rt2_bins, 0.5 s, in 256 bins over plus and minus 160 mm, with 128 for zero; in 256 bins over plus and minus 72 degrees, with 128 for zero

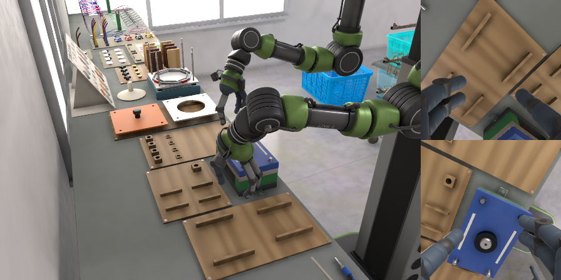R 483 -226 186, 0 0 -100, -86 -50 0, 68, tips 0 -43 145, 12 42 146, -12 42 147. L 603 85 167, 0 0 -100, 58 -82 0, 61, tips 0 40 146, 12 -39 147, -12 -39 146. Base. Camera 888 746 737, -28 -81 -52, -94 34 -3

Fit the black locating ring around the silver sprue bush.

1 128 128 128 128 128 128 116 128 128 128 128 128 128 128 128 128 128 128 128 128 128 128 130 128 128 128 128 128 128 128 128 128 128 128 128
